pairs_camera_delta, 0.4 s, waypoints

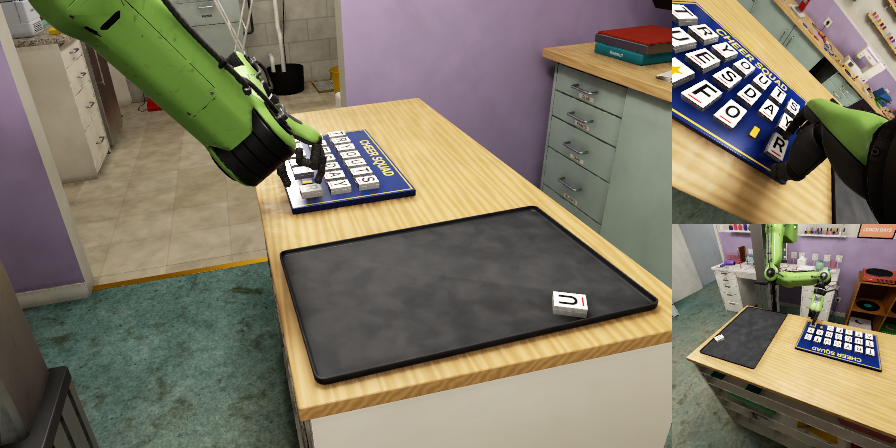R -64 -86 1027, 4 92 38, 98 -12 17, 27, tips 14 18 124, 15 77 125, 7 44 65, -10 42 58. Base. Camera 1344, -7 -88 -48

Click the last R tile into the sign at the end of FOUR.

position x=-16 y=+20 z=+4 rotation rx=-1.2 ry=-1.1 rz=+2.2 grip=+1 thumb thumb_x=+1 thumb_y=+0 thumb_z=+0 index index_x=+0 index_y=+0 index_z=+0 middle middle_x=+0 middle_y=+0 middle_z=+8 ring ring_x=+0 ring_y=-2 ring_z=+7 | base forward=+0 left=+0 turn_left=+0.0
